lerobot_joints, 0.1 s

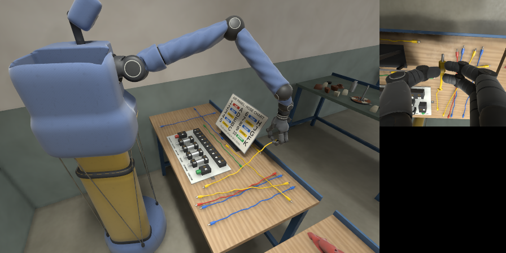R joints -18 113 -106 82 37 28 -95, -85 -1058 1072, 0 1 -100, -95 -31 0, 5, tips 0 -16 159, 15 12 160, -15 10 160. Torso joints 924. Base. Camera -976 -467 1847, 82 -5 -57, -8 -100 -2
{"j1.pos": -17.8, "j2.pos": 112.6, "j3.pos": -106.1, "j4.pos": 82.0, "j5.pos": 37.5, "j6.pos": 28.2, "j7.pos": -95.4, "grip.pos": 3, "thumb_x.pos": 0.0, "thumb_y.pos": -16.0, "thumb_z.pos": 158.7, "index_x.pos": 15.2, "index_y.pos": 12.3, "index_z.pos": 160.3, "middle_x.pos": -15.2, "middle_y.pos": 9.9, "middle_z.pos": 160.2, "t1.pos": 924.2, "forward.pos": 0.0, "left.pos": 0.0, "turn_left.pos": 0.0}

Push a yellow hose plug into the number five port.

{"j1.pos": -17.1, "j2.pos": 107.6, "j3.pos": -103.7, "j4.pos": 74.4, "j5.pos": 34.9, "j6.pos": 29.4, "j7.pos": -93.4, "grip.pos": 0, "thumb_x.pos": 0.0, "thumb_y.pos": -7.8, "thumb_z.pos": 153.6, "index_x.pos": 15.2, "index_y.pos": 4.4, "index_z.pos": 156.3, "middle_x.pos": -15.2, "middle_y.pos": 3.1, "middle_z.pos": 156.0, "t1.pos": 924.2, "forward.pos": 0.0, "left.pos": 0.1, "turn_left.pos": 0.0}
